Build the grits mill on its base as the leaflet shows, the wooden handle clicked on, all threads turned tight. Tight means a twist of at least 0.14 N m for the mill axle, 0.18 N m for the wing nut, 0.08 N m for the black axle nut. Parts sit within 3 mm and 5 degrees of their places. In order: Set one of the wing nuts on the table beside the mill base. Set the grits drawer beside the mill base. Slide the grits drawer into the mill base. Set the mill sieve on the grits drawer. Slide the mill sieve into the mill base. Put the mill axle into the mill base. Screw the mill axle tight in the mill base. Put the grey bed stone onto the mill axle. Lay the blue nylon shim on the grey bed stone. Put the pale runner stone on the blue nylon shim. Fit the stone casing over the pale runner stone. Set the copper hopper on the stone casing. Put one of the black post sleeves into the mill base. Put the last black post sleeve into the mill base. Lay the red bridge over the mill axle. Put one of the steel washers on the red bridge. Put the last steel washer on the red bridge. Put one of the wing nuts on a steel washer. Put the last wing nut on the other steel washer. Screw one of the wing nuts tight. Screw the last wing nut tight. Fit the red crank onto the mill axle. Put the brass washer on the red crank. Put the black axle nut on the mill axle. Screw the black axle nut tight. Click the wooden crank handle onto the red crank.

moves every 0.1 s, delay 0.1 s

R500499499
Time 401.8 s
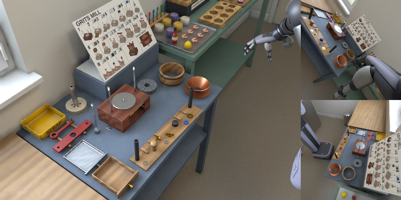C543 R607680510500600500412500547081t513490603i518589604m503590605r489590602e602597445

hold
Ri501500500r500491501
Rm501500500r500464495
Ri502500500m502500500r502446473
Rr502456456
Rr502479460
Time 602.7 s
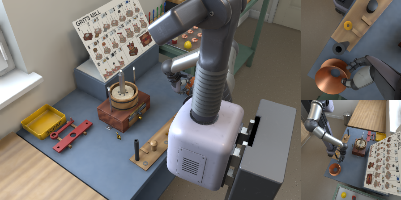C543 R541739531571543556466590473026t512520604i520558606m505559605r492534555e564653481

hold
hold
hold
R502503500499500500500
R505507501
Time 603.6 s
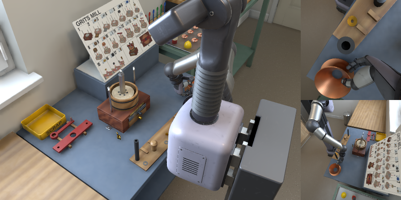C543 R545744532571543556467590473026t512520604i520558606m505559605r492534555e563654482

R505507503
hold
hold
Rt500504500i500494500m500496500
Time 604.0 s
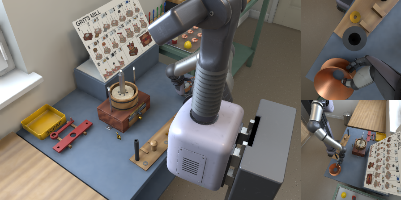C543 R546747534571543557467590473026t512520604i520558606m505559605r492534555e561655482

Rt500505500i500493500m500495500
Ri500493499m500495500
Rt500504500i500493499m500495500
Rt500504500i500494500m500495500
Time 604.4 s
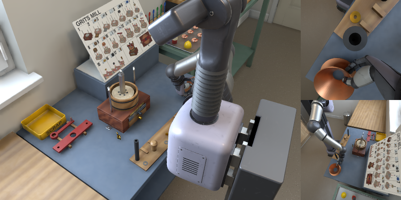C543 R546747534571543557467590473015t512525604i520551605m505554605r492534555e561655482

Rt500504500m500495500
Rt500504500i500495500m500495500
Rt500504500i500499500m500495500
Rt500504500m500495500
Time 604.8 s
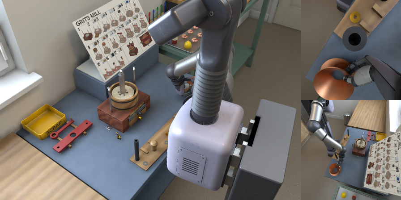C543 R546747534571543557467590473005t512529604i520547606m505548606r492534555e561655482

Rt500505500m500495500
Rt501504499i499495499m500498499
Rt501509497i499493498m500496497r500500498
Rt501513495i498492497m499494496
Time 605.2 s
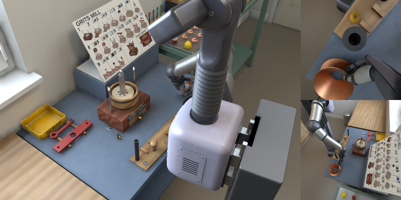C543 R546747534571543557467590473003t513531605i520546606m506546606r492534555e561655482

Rr500500497
R500498499500500500500t501513495i498492498m499493497
R500494499r500500498
R500489499r500500498
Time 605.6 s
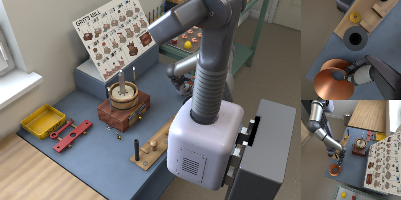C543 R546747534570543556467590473001t512532604i520545606m505545605r492534552e561655482

R500482499
R500478499r500500498
R499478499
R499481499r500500498
